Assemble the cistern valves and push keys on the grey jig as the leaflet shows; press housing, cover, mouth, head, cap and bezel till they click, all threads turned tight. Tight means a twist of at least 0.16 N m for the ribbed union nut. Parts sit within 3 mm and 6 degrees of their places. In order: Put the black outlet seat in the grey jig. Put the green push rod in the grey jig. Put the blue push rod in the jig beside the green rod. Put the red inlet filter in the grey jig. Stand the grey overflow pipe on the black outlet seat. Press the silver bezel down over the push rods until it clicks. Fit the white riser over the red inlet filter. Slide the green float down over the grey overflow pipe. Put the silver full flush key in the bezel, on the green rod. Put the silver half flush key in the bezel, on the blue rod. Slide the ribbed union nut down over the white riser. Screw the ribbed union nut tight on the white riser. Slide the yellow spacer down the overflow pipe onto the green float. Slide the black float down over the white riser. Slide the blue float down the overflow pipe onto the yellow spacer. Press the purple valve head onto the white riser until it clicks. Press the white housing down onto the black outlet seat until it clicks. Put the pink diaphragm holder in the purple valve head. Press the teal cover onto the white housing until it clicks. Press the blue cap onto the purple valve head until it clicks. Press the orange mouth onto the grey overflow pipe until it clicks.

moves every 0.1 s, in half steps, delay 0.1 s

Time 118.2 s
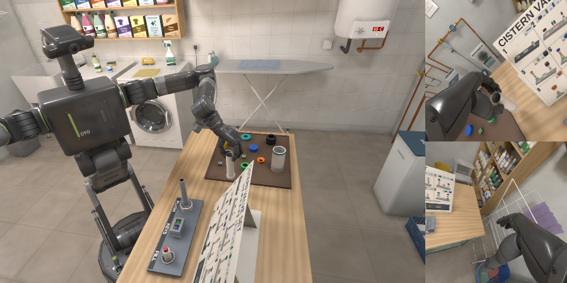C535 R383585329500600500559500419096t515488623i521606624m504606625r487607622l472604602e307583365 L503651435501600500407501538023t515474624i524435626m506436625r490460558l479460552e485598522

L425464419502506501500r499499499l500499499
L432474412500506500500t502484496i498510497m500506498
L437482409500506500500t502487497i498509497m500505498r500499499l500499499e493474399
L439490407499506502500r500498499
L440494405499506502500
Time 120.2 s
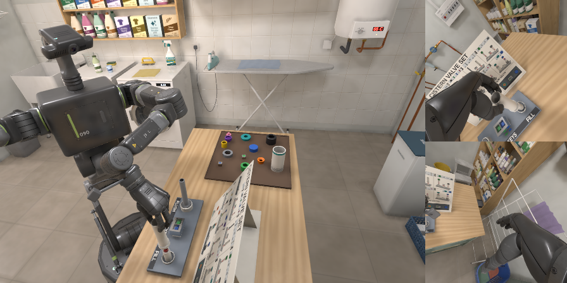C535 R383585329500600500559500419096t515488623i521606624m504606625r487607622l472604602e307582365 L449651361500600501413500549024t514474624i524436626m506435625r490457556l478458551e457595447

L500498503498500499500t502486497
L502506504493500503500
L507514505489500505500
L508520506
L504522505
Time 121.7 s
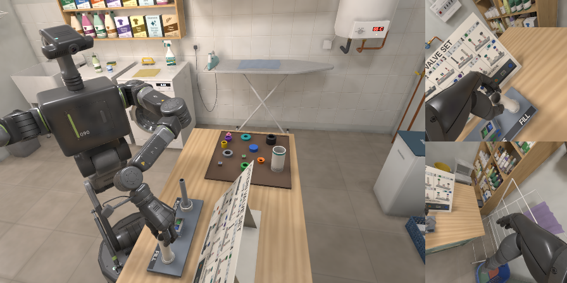C535 R383585328500600500559500419096t515488623i521606624m504606625r487607622l472604602e307582365 L450670361499600496413501549024t514474624i524436625m506435625r490457556l478458551e459605448

hold
hold
hold
L504498505t503486497m500504499
hold
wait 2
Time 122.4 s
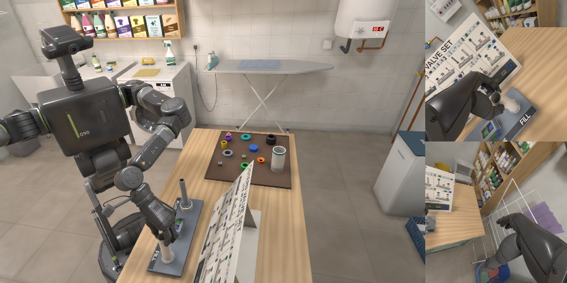C535 R383585328500600500559500419096t515488623i521606624m504606625r487607622l472604602e307582365 L450670361499600496413501549024t515474625i524436625m506435625r490457556l478458551e459605448

Lt502490498i499507498m500503499
Lt500496499i499502499m500501499
Lt500501500i500499500m500499500
L500494503t500501500i500499500m500499500
L500474503t500502500i500498500m500498500
L503450507497500500500t500502500i500498500m500497500
L518434530495504504500t500505500i500494500m500493500r500501501l500501501
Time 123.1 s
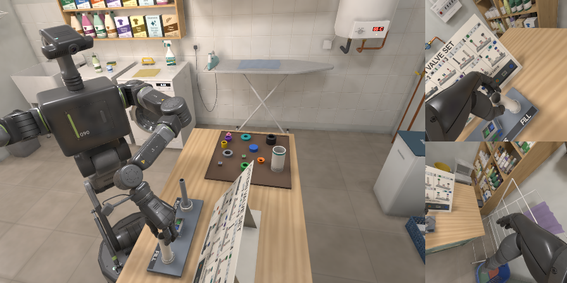C535 R383586328500600500559500419096t515488623i521606624m504606625r487607622l472604602e307582365 L450665361499600495413501549029t515477625i524433625m506433625r490457556l478458551e460603449

L535430557493508507500t500509500i500489500m500489500r500501502
L555444581491508509500t500511500i500487500m500487500r500502506l501502505e574472592
L563462594493510507500t500507500r500501504l501501504e574480607
L566480601493510507500r500501507e568490618
L566488601493508507500l501501503
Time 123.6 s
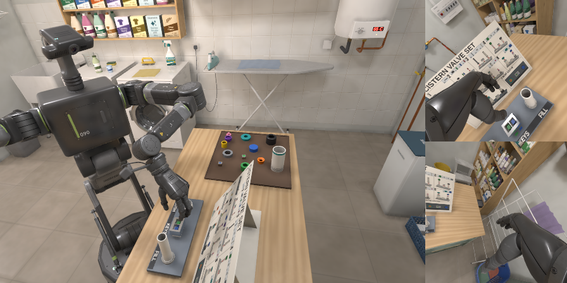C535 R383585329500600500559500419096t515488623i521606624m504606625r487607622l472604602e307583365 L463653380493599488417501555054t515488625i524419626m506418626r490459562l479460555e477597472

L566498601494508508500r500501504
L566498601493508507500l500501502
L566504604493508507500r500500501l500500502e528516633
L565508602493508507500e516516632
L564514600495508507500e505518627
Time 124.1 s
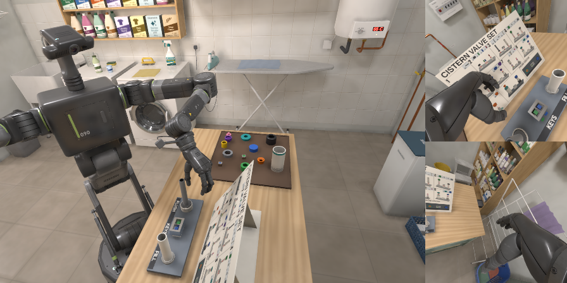C535 R383585329500600500559500419096t515488623i521606624m504606625r487607622l472604602e307582365 L479654405486597482421500561055t515488625i524419626m506418626r490460566l479461559e486601505

L566518601495508507500e494520626
L565520598494506505500e487518618
L565522598495506504500
L564524597495506504500
L565528595497504505500
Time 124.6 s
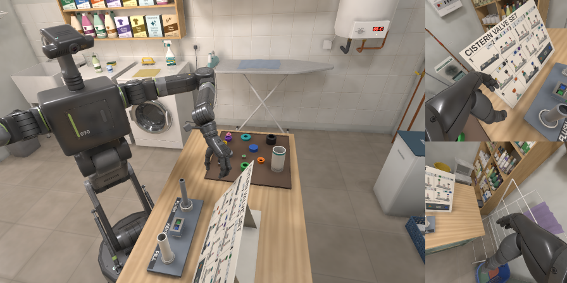C535 R383585329500600500559500419096t515488623i521606624m504606625r487607622l472604602e307582365 L495660429481596479425499566055t515488625i524419626m506418626r490460566l479461559e482606535

L566530594497504505500
L565532591498504503500
L565534591496504502500
L565538591496504502500
L567540589496504502500
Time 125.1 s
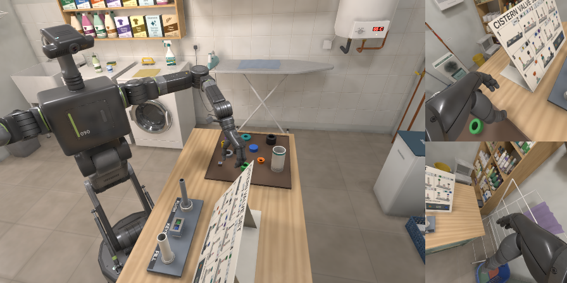C535 R383585329500600500559500419096t515488623i521606624m504606625r487607622l472604602e307582365 L512669452477594477427499568055t515488625i524419626m506418626r490460566l479461559e474608551

L566544586495506504500
L562548581494508505500
L557550572493510507500
L542544552491510509500
L524536532490512507500
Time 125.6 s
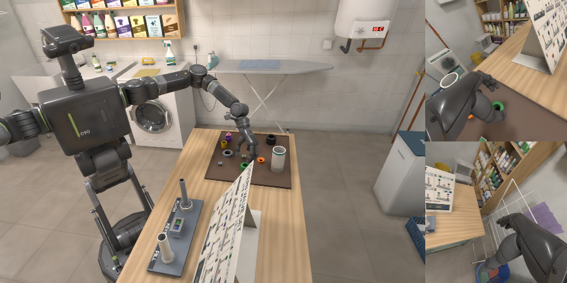C535 R384585329500600500559500419096t515488623i521606624m504606625r487607622l472604602e307582365 L527681471469591473432499573055t515488625i524419626m506418626r490460566l479461559e473609553

L510518514492508504500
L502504504
hold
hold
hold
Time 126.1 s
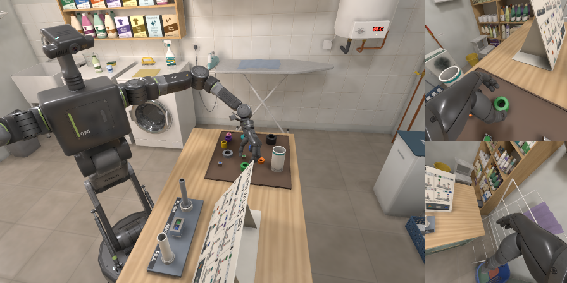C535 R383585329500600500559500419096t515488623i521606624m504606625r487607622l472604602e307582365 L528683473467590471434500575055t515488625i524419626m506418626r490460566l479461559e474610551

hold
hold
L494498498
hold
hold
L497496498
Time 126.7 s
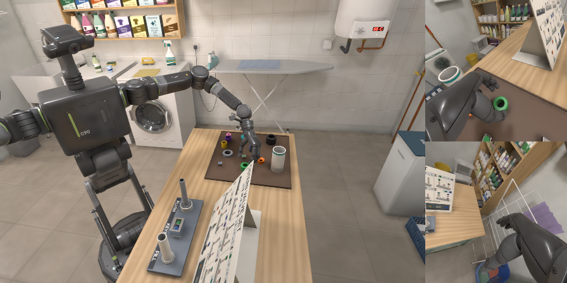C535 R383585329500600500559500419096t515488623i521606624m504606625r487607622l472604602e307582365 L528684473467590471434500575055t515488625i524419626m506418626r490460566l479461559e474610551

hold
hold
L498512499
L498526499
L498538499
L498542499501500498500
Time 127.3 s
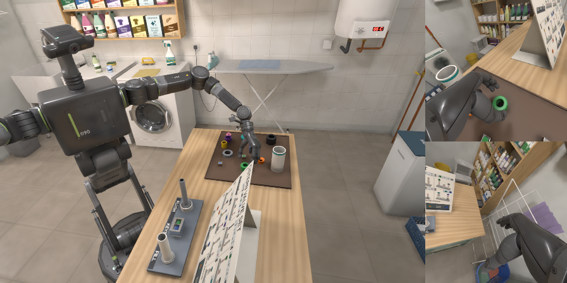C535 R383585329500600500559500419096t515488623i521606624m504606625r487607622l472604602e307582365 L528687472467590471434500575055t515488625i524419626m506418626r490460566l479461559e475611549

L498538499
L497528500
L497512500
hold
hold
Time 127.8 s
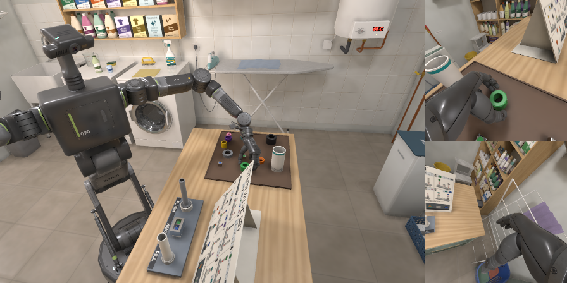C535 R384585329500600500559500419096t515488623i521606624m504606625r487607622l472604602e307582365 L528695472467590471434500575055t515488625i524419626m506418626r490460566l479461559e477613546

hold
Lt500495500i500505500m500505500
L498498499
Li500505500m500505500
Lt500496500i500506500m500505500
Lt500496500i500506500m500505500
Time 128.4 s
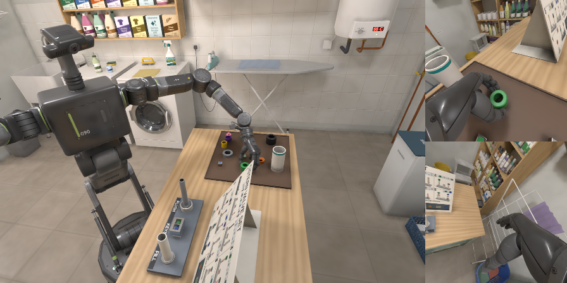C535 R384585329500600500559500419096t515488623i521606624m504606625r487607622l472604602e307582365 L528695472467590471434500575045t515484625i524424626m506423626r490460566l479461559e477613546

L497492500t500496500i500506500m500505500
L497474500t500500499i500501500m500506500
L496448499t500499500i499502500m500501500
L487418491t500491499i499504499m500502499r500500499
L474402481500502500500t501484498i499507499m500504498r500500497l500500498
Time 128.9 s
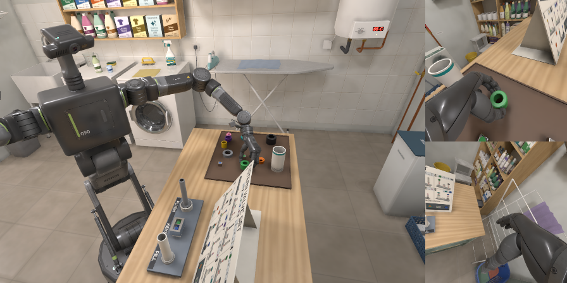C535 R384585329500600500559500419096t515488623i521606624m504606625r487607622l472604602e307582365 L528688472467590471434500575040t515483625i524428626m506428626r490460566l479461559e475610550

L460398467i499507498m500506498l501500497
L445404456t501484497i499508498m500507498r500500497
L433416445500502500500t501483497i499509498m500508498r500500497l501499497
L430426440t501482496i499509498m500508497r500500497
L423434435499504502500r500500497l500500498
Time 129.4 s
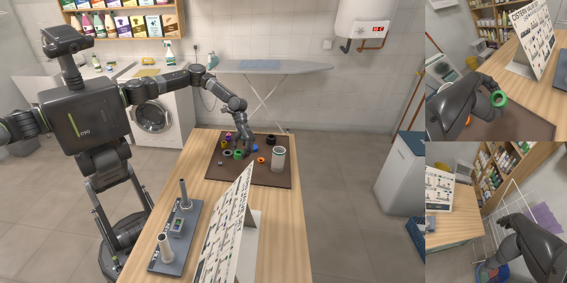C535 R383585329500600500559500419096t515488623i521606624m504606625r487607622l472604602e307582365 L516666462467590472435500576037t515481625i524429625m506428625r490460562l479461555e471608556

L422438434r500500497l500500498
L420440433
L418442432500502500500
L418444432500504500500r500499498l500499498
L418446432
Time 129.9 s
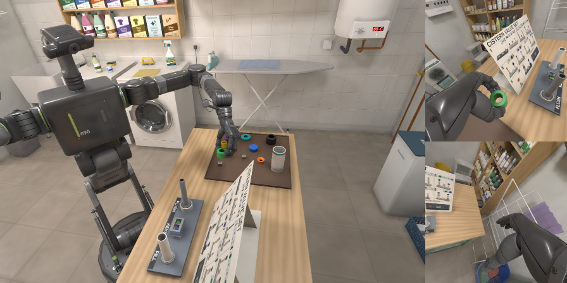C535 R383585329500600500559500419096t515488623i521606624m504606625r487607622l472604602e307582365 L496651445467590472437500577037t515480624i524429625m506428625r490460558l479460553e474607552

L417450431499504502500
Re500500500 L415458430t502483496r499499499l500499499e529486442
L412468427500504500500
L411482425500504500500
L413508428502504501500r500498499l500499500
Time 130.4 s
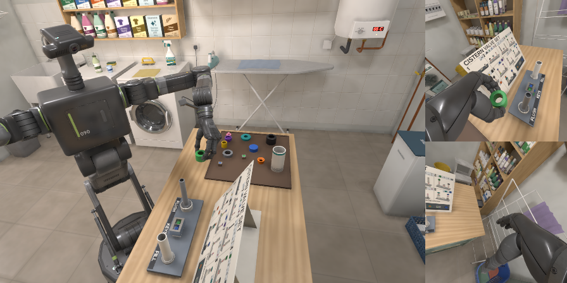C535 R383585329500600500559500419096t515488623i521606624m504606625r487607622l472604602e307582365 L476641427466590473439500579037t515481624i524429625m506429625r490458556l478459551e481605537

L420528436500504500500
L442540454
L463542473499502502500
L483528490499502502500
hold
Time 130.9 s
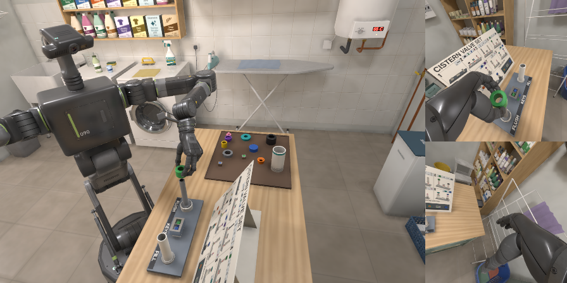C535 R383586328500600500559500419096t515488623i521606624m504606625r487607622l472604602e307582365 L461649415464590475441499581037t515481624i524429625m506429625r490457556l478458551e485607524

hold
hold
hold
hold
hold
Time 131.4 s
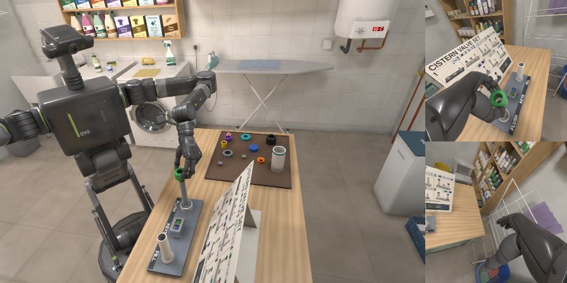C535 R383585329500600500559500419096t515488623i521606624m504606625r487607622l472604602e307582365 L461649415464590474442500581037t515481624i524429625m506429625r490457556l478458551e485607524

L500498503
hold
hold
hold
L497506500503500495500
L496514502506500492500
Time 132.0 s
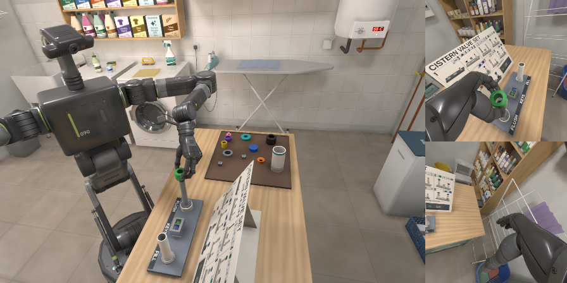C535 R383585329500600500559500419096t515488623i521606624m504606625r487607622l472604602e307582365 L461650415465590475442500581037t515481624i524429625m506429625r490457556l478458551e485607524

L496522502
L496528502
L497542500
L499556502e501512496
L499564502
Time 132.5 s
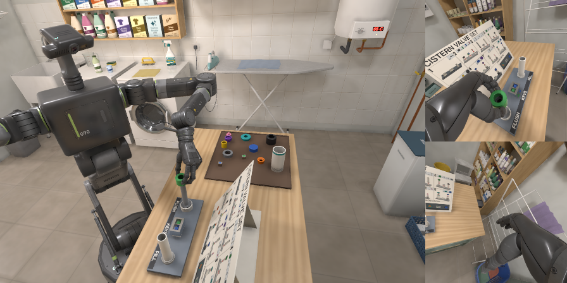C535 R383585329500600500559500419096t515488623i521606624m504606625r487607622l472604602e307582365 L461660415467592477442499581037t515481624i524429625m506429625r490457556l478458551e485609522

L499564502
L499566502
L499566502
L498566503
L498564503
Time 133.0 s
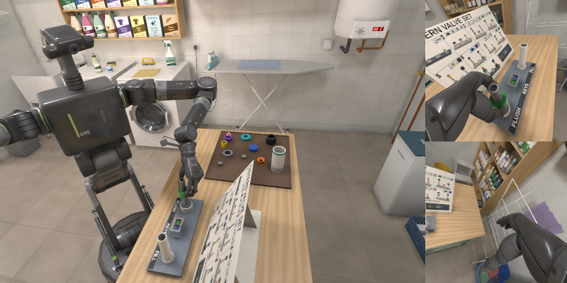C535 R383585329500600500559500419096t515488623i521606624m504606625r487607622l472604602e307583365 L461677415467592477442499581037t515481624i524429625m506429625r490457556l478458551e485616520

L499554502
L497544500
L499524502
L499508502
hold
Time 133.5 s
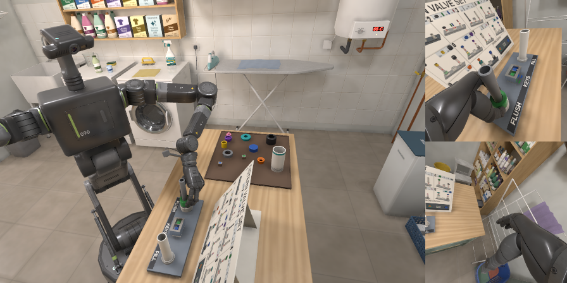C535 R383585329500600500559500419096t515488623i521606624m504606625r487607622l472604602e307583365 L461686415467592477442500581037t515481624i524429625m506429625r490457556l478458551e485620519

Lt500483496m500507498
hold
Lt500491499i500505499m500504499
Lt501500500i500499500m500501500
Lt501501500m500499500
Lt501501500i500498500m500498500
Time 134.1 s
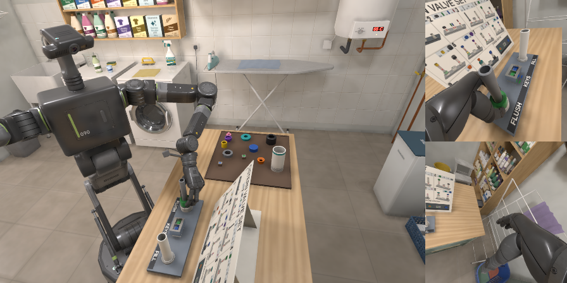C535 R383585329500600500559500419096t515488623i521606624m504606625r487607622l472604602e307583365 L461686415467592477442500581039t515482624i524428625m506428625r490457556l478458551e485620519

L499488502501498498500t500501500i500498500m500498500
L500474503501496498500t500502500i500497500m500497500
L506456512504492498500t500506500i500493500m500493500r500502504l501502502e502474511
L519444526504488498500t500504500r500501503l500501503
L526444533505486496500r500502507l501502506
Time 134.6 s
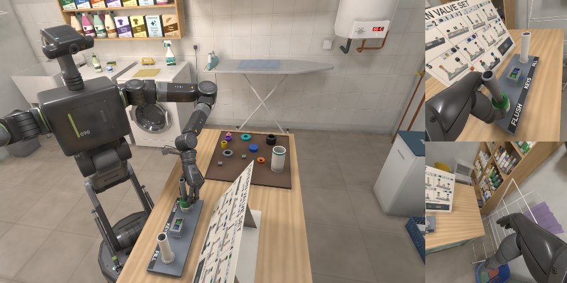C535 R383585329500600500559500419096t515488623i521606624m504606625r487607622l472604602e307582365 L462680416469592477438499579049t515486624i524422625m506422625r490458558l478459552e485616521

L524458532505488496500r500500504l500501504
L514472522504492498500r500500504
L507486510r500500502l500500502
L500494503r500500502
hold
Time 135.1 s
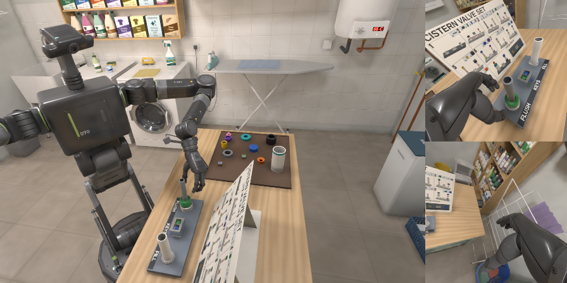C535 R383585329500600500559500419096t515488623i521606624m504606625r487607622l472604602e307582365 L467673422473593478433498574053t515488624i524420625m506419625r490459564l478460557e484613526

Lr500501501l501500501
Lr500501501
Lt500502501i499496501m500504498
Lt499510501i496488501m499518489
Lt500518500i495482500m499531471l500500501
Lt500521498i494482498m500531458r500500501
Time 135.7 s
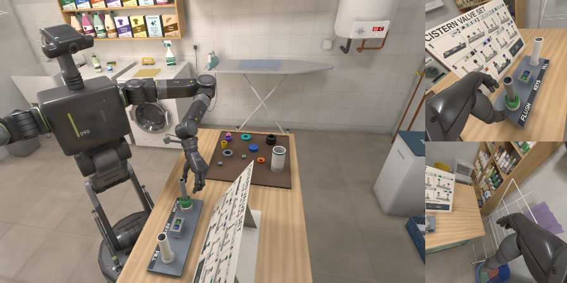C535 R383585329500600500559500419096t515488623i521606624m504606625r487607622l472604602e307582365 L467673422472593478433498574057t515494625i522411627m506432618r490460565l479460559e484613526

Li494487497m501516465
Lm501506480
Lm500501491
Lt500501500
Lm500500498l500501500
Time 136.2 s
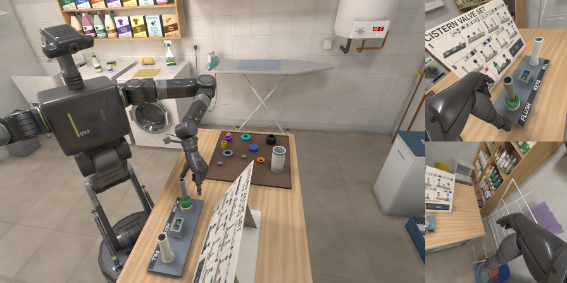C535 R383585329500600500559500419096t515488623i521606624m504606625r487607622l472604602e307582365 L467673422472593478433498574071t515512623i515395624m506456575r490460566l479460560e484613526

hold
L504496508502498501500t500495502i500510502
L515490523503492500500t500489502i500516502
L533484543505486496500t500487501i500516501
L551478563508480496500t500488500i500511500
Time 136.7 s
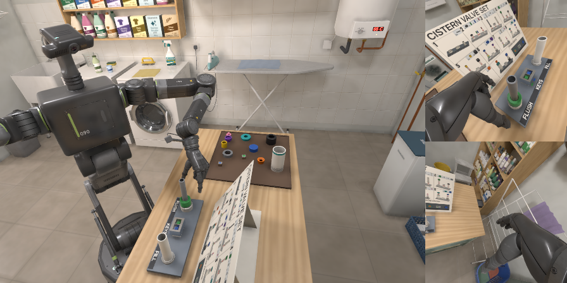C535 R383585329500600500559500419096t515488623i521606624m504606625r487607622l472604602e307582365 L470672426474594478429497570054t515502625i515410626m506456574r490460566l479461560e483612530

L563476577509478494500t500491500i500511500
L567478582511476495500t500489500i500512500
L568482583511474495500t500489500i500511500
L568488580511474495500t500490500i500512500
L567494582512472494500t500491500i500506500
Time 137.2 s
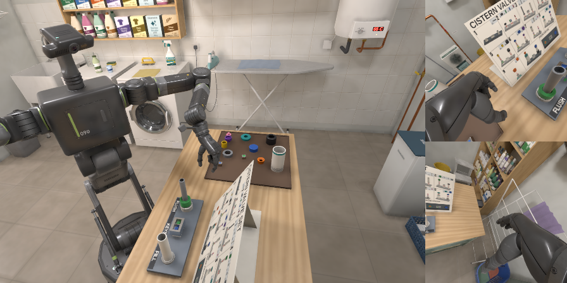C535 R383585329500600500559500419096t515488623i521606624m504606625r487607622l472604602e307582365 L487667446482597481416495553029t515486625i515427626m506457574r490460566l479461560e477609547

L568500583512472494500t500491500i500505500
L568506583512472494500t500498500
L568512580512474494500t500497499i500508499m500500499r500500499l500500499
L568516580512474494500t500498500i500501500m500500501r499500500l501500500
L568518580512474494500t500497499i500502499m500500501r499500500e480500528
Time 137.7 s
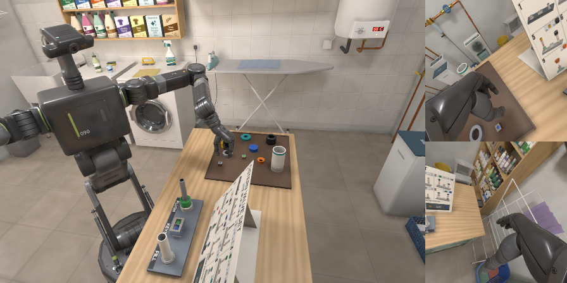C535 R383585329500600500559500419096t515488623i521606624m504606625r487607622l472604602e307582365 L505670467491599488405495531018t515478624i515434625m506457574r490460566l479461559e470607557

L568520580512474494500t501491498i501506498m500500499r500500499l500499499e483502524
L566524579512474494500t500497500i500499500m500499500r501500500l500499500e486502520
L565530578509474494500m500499500e491500513
L561538573509474494500i499495501m500500501r500500501l500500501
L554544563512476494500
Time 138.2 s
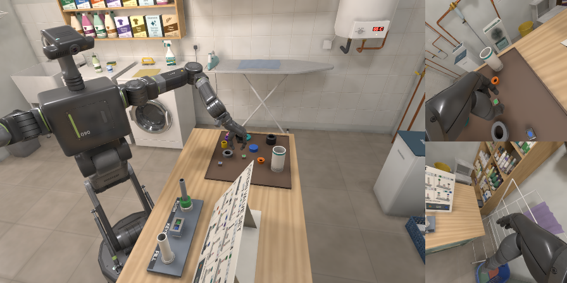C535 R383585329500600500559500419096t515488623i521606624m504606625r487607622l472604602e307583365 L522677487497600495400497509015t515474624i515433625m506456574r490460566l479460559e467608562

L537544544509480494500
L520534524506486495500
L507518510
hold
hold
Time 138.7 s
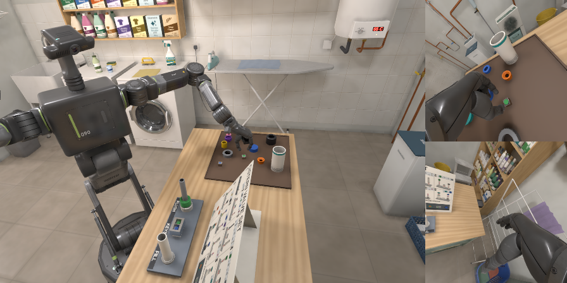C535 R383585329500600500559500419096t515488623i521606624m504606625r487607622l472604602e307583365 L528685494500600500400500498015t515475624i515432625m506456574r490460566l478461560e469608559

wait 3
L497496498
hold
L497496498
hold
hold
L498498499
L498500499
L500510500502502501500
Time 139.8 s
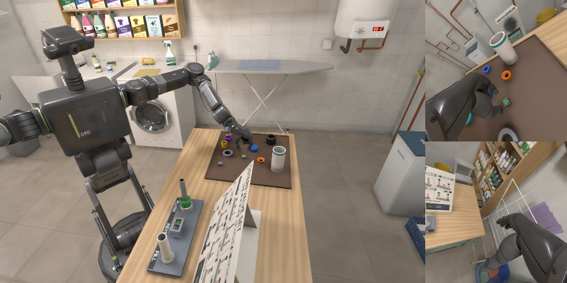C535 R383585329500600500559500419096t515488623i521606624m504606625r487607622l472604602e307583365 L528685493500600500400500498015t515475624i515432625m506456574r490460566l478461560e469608559

L499522502502506501500
L497536500500508500500
L497542500500506500500
L499538502
L498528499
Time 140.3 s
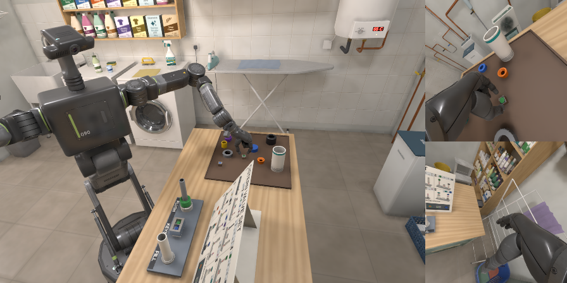C535 R383585329500600500559500419096t515488623i521606624m504606625r487607622l472604602e307583365 L528693494499600501400499503015t515475624i515432625m506456574r490460566l478461560e470609557

L498516499
hold
hold
hold
Lt500494500i500505500
hold
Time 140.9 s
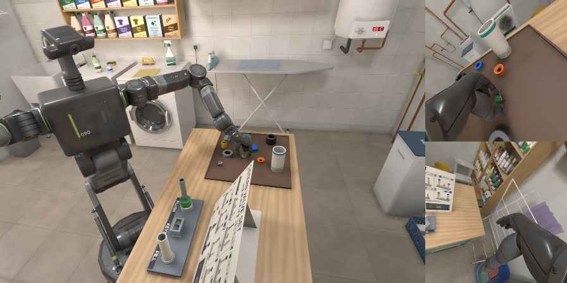C535 R383585329500600500559500419096t515488623i521606624m504606625r487607622l472604602e307583365 L528696494500600501400499503014t515474624i515433625m506456574r490460566l478461560e471610556

Lt500494500i500505500
Lt499496500i500505500
Lt500498500i501505500
Lt500497499i500504499r500500499
Lt501492497i501507497m500500497r500500497l501500498
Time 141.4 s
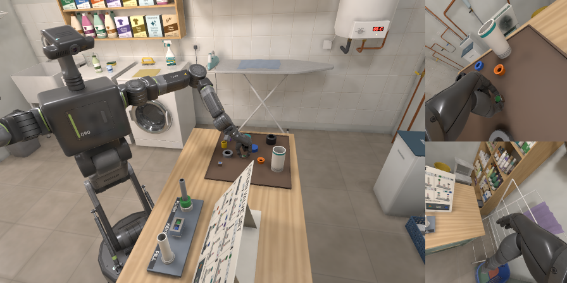C535 R383585329500600500559500419096t515488623i521606624m504606625r487607622l472604602e307583365 L528696494500600501400500503007t515469625i515438626m506456574r490460566l478461560e471610556

L498494499t501489497i501509497
L495478494m500500497r500500497l501500497
L487460484500502500500t501489497i501510497m500500497r500500497
L471450455t501490497m500500497r500500497l501500498
L453450428500504500500m500500497r500500497l500500498
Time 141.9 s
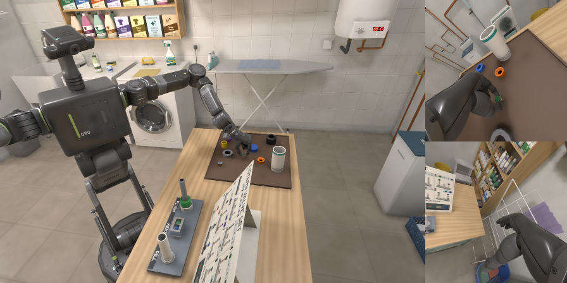C535 R384585329500600500559500419096t515488623i521606624m504606625r487607622l472604602e307583365 L526690490499600501400499503006t515468624i515438625m506456570r490460562l479461556e471609557

L444454406
L442460402500502500500m500500497r500500497l500500498e533504450
L444464403500502500500e536502440
L444462403500504500500m500500497r500499498l500499498e536498432
L442464405
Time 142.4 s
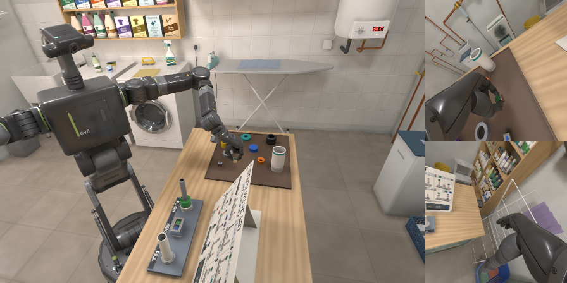C535 R383585329500600500559500419096t515488623i521606624m504606625r487607622l472604602e307582365 L512680466500600500400500506006t515468624i515438625m507456566r490460558l479460553e478610544

L444462403500502500500m500500497r500499499l500499498
L445464402500502500500
L446464400500504500500m500499498r499499499l500499499
L448464401500504500500
L448464401500504500500
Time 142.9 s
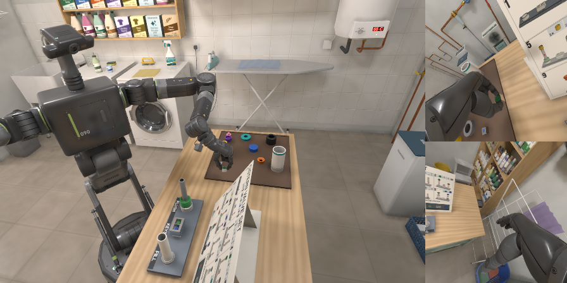C535 R383585329500600500559500419096t515488623i521606624m504606625r487607622l472604602e307582365 L499671441500600500400500509006t515468624i515438625m507455562r490458557l478459551e485611521

L449466400500504500500r500499499e508488395
L449470400500506500500
L445476402500506500500
L438486404500506500500
L429500410500506500500e478504393
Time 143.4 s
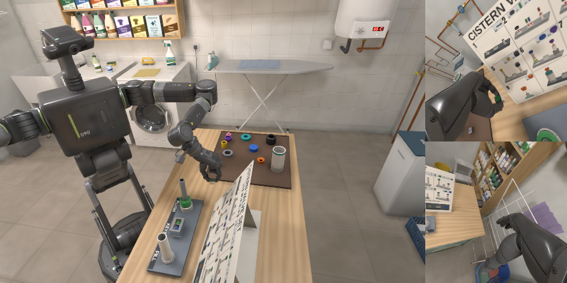C535 R383585329500600500559500419096t515488623i521606624m504606625r487607622l472604602e307583365 L486665416500600501401500513006t515468624i515438625m507455562r490458556l478458551e485609494

L422514417e471508396
L416526425497504500500e467514405
L413536433497506500500
L414542441498506499500
L420544450500506500500
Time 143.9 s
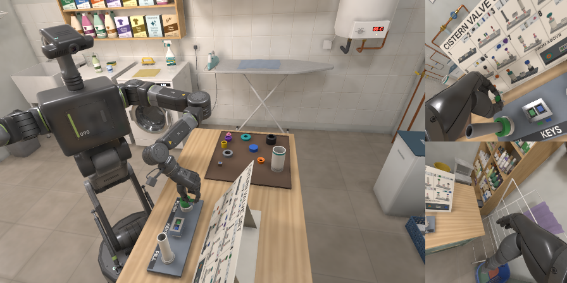C535 R383585328500600500559500419096t515488623i521606624m504606625r487607622l472604602e307582365 L465673397500600500402500517006t515468624i515438625m507455562r490458556l478458551e477614471

L438544463
L456538476499504502500e474522464
L478522489e485508480
hold
hold
